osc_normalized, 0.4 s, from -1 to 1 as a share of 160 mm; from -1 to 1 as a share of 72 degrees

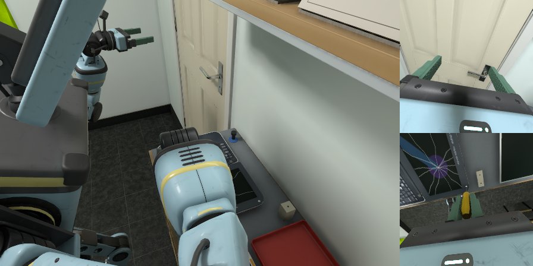R 362 -149 136, 0 1 -100, -3 -100 -1, 19. L 409 506 355, 97 24 -7, 24 -97 -2, 110. Base. Camera 290 -484 663, 24 72 -65, 94 -35 -3

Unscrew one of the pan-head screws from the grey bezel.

[-0.001, 0.002, -0.001, 0.000, -0.012, 0.690, 0.99, 0.000, 0.000, 0.000, 0.000, 0.000, 0.000, -1.00, 0.000, 0.000, 0.000]
